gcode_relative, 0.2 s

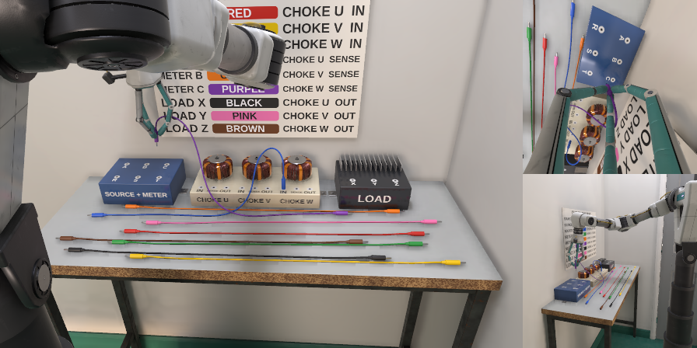R 647 -132 184, 13 -3 -99, 91 -40 13, 6, tips 0 -11 199, 8 4 199, -6 5 199. Base. Camera -383 -293 616, 86 -10 -50, -14 -99 -3

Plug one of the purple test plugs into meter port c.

G91 G1 X12.1 Y-4.3 Z-19.8 A-1.5 B-4.0 C5.3 S0.0
M100 (index) 0.1 1.5 0.0
